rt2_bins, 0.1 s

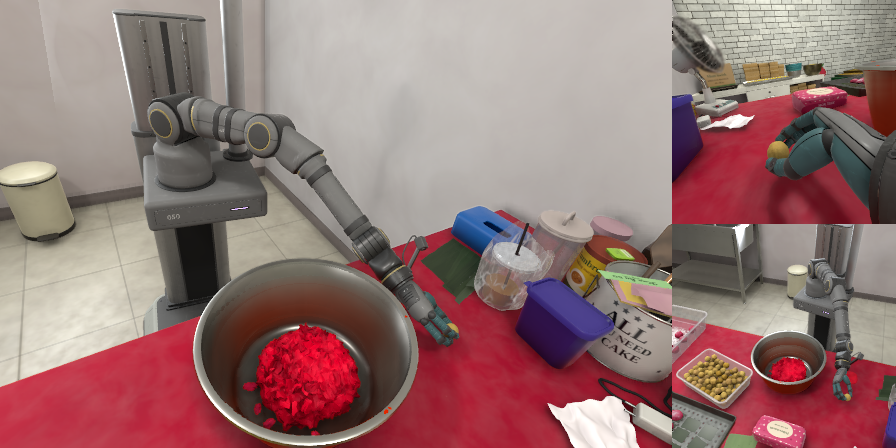R 675 397 828, 48 67 -56, 86 -48 16, 23, tips 13 21 104, 18 57 105, 4 58 105. Camera 964 -27 1332, -73 40 -55, 41 91 11

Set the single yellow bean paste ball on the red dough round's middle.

0 128 128 128 128 128 128 189 128 128 128 128 128 128 128 128 128
